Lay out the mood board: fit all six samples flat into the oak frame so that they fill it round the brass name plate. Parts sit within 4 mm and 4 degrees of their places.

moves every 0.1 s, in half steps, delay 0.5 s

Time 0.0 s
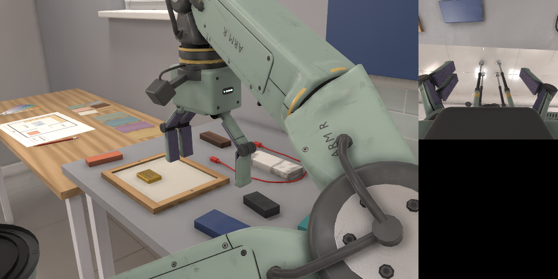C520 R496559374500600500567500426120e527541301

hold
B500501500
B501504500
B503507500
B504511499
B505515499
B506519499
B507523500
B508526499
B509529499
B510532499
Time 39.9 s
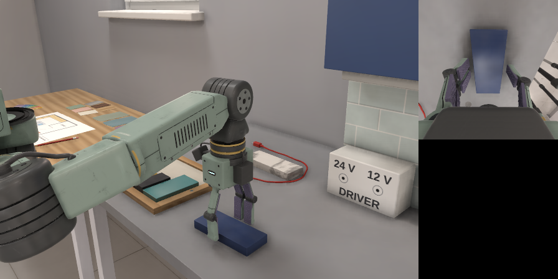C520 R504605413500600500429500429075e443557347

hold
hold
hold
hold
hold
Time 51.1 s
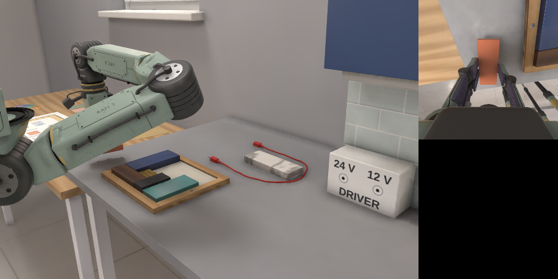C520 R421593508500600500540500409038e480545442

R546498470500538500500
R546500470500538500500
R546500470500538500500
R545498472498536499500
R545498472498536499500
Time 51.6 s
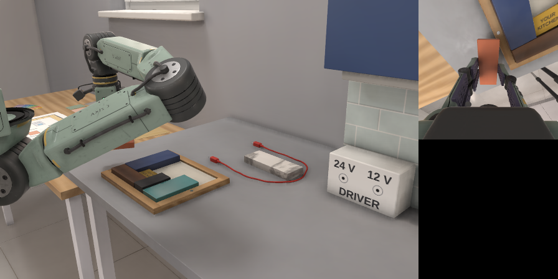C520 R431591501500600500510500401038e481543427

R546500470500538500500
R546500470500538500500
R546500470500538500500
R546500470498538499500
R546500470498536499500
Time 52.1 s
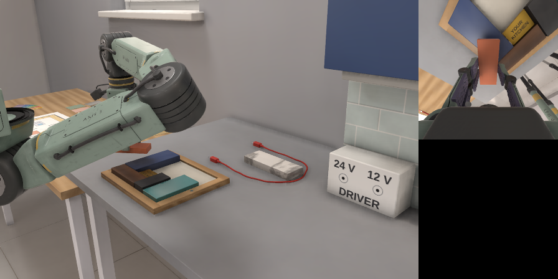C520 R445590493500600500473500404038e481542412

R546502470498536499500
R545504472500536500500
R541508475500534500500e483494461
R535512478500528500500
R525516484501520498500
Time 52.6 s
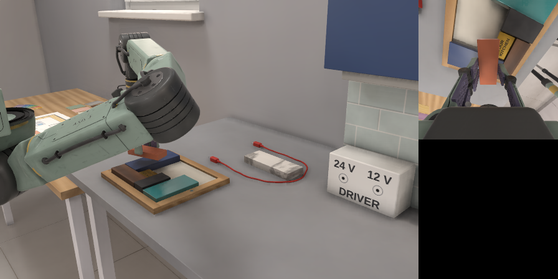C520 R456591486500600500445499417038e478542399

R515516490501512498500
R505510496
hold
R500500500
hold
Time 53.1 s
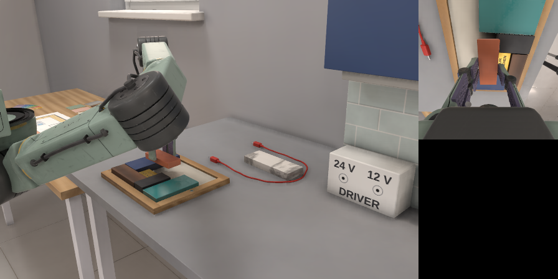C520 R466593479499600500424500435038e474542390

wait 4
R501502503
R503506504
R501508503497500501500
R500510500
R500514500500500500500
R500518500
R500520500
